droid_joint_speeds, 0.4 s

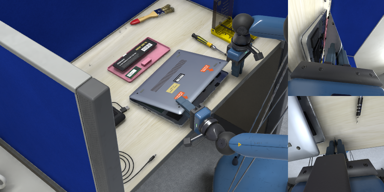R joints 6 -41 133 0 -91 27, 187 -227 12, 0 0 -100, -55 -84 0, 12. L joints -20 -26 92 -46 35 -46, 383 6 69, 71 -70 4, 0 6 100, 11. Torso joints 648. Base. Camera 312 1100 1229, 12 -69 -72, -99 -13 -5

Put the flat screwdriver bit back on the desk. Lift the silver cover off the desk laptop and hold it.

[0.00, -0.01, 0.14, 0.00, -0.13, -0.02, 0.87, 0.42, 0.05, -0.09, -0.24, 0.45, 0.16, 1.00, 0.000, 0.000, 0.000, 0.000]
